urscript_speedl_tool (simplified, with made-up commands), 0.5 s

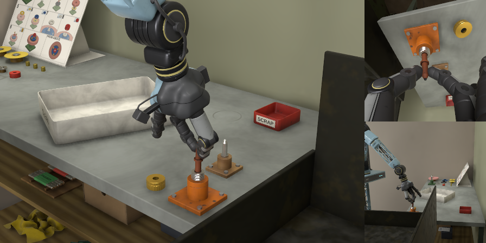R 26 475 979, 25 94 23, -56 -5 82, 6, tips 0 -16 175, 30 108 171, 0 13 178, -30 104 172. Camera 603, 0 40 92, 100 1 0

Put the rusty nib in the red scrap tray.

speedl(in_tool([-0.136, 0.067, 0.014, -0.01, -0.08, 0.01]), a=5)
rq_move(255)
set_thumb([0.000, 0.000, 0.000])
set_index([0.000, 0.000, 0.000])
set_middle([0.000, 0.000, 0.000])
set_ring([0.000, -0.004, 0.002])
